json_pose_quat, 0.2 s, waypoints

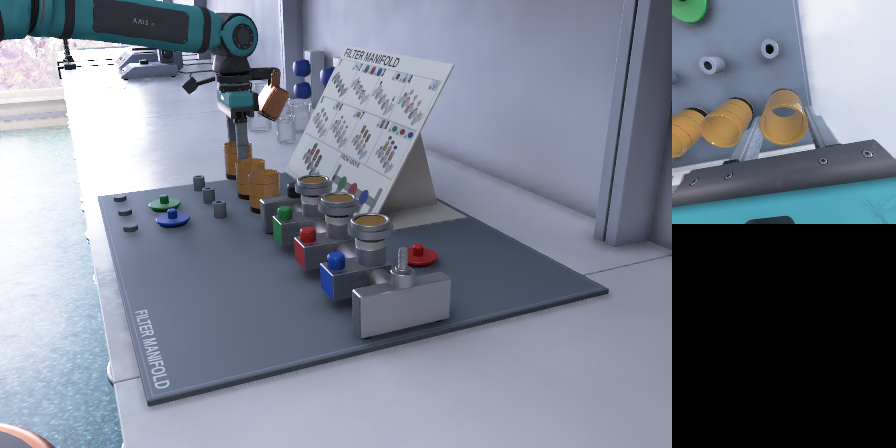R 694 238 83, 0 0 -100, -2 100 0, 56. Base. Camera 410 -1029 391, 34 87 -35, 93 -37 -2
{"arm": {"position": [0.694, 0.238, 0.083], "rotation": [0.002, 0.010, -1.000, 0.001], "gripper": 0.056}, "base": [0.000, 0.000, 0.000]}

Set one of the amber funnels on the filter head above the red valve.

{"arm": {"position": [0.695, 0.220, 0.155], "rotation": [0.000, 0.011, -1.000, -0.002], "gripper": 0.048}, "base": [0.001, 0.000, 0.000]}
